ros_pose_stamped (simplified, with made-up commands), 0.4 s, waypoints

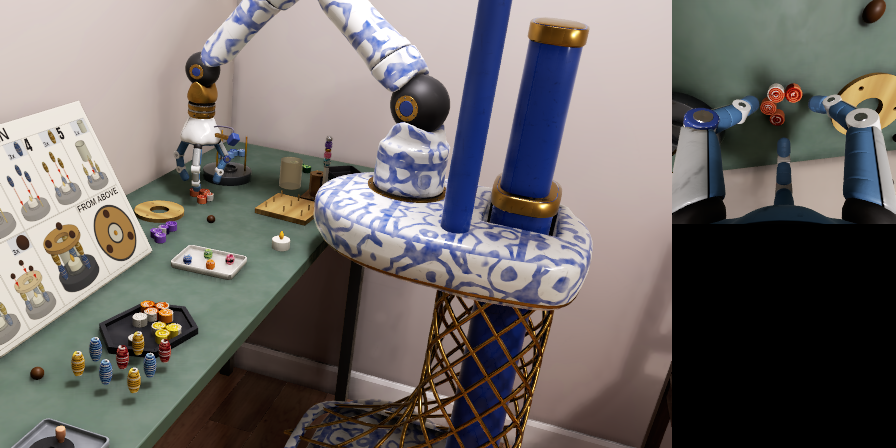R 549 -62 829, 0 0 -100, 66 76 0, 64, tips 0 -40 147, 35 20 147, -35 20 146. Base. Camera -180 1346 1405, 25 -89 -39, -95 -31 10
pose: {position: {x: 0.5495, y: -0.0618, z: 0.8285}, orientation: {x: 0.350, y: 0.937, z: 0.001, w: 0.000}}
gripper: {position: 0.0643}
thumb: {thumb_x: 0.0000, thumb_y: -0.0405, thumb_z: 0.1470}
index: {index_x: 0.0347, index_y: 0.0198, index_z: 0.1468}
middle: {middle_x: -0.0347, middle_y: 0.0198, middle_z: 0.1464}
base: {forward: 0.0000, left: 0.0000, turn_left: 0.000}

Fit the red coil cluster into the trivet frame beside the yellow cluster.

pose: {position: {x: 0.5505, y: -0.0613, z: 0.7985}, orientation: {x: 0.350, y: 0.937, z: -0.004, w: 0.001}}
thumb: {thumb_x: 0.0000, thumb_y: -0.0406, thumb_z: 0.1469}
index: {index_x: 0.0348, index_y: 0.0199, index_z: 0.1467}
middle: {middle_x: -0.0344, middle_y: 0.0204, middle_z: 0.1472}
base: {forward: -0.0001, left: 0.0000, turn_left: 0.000}
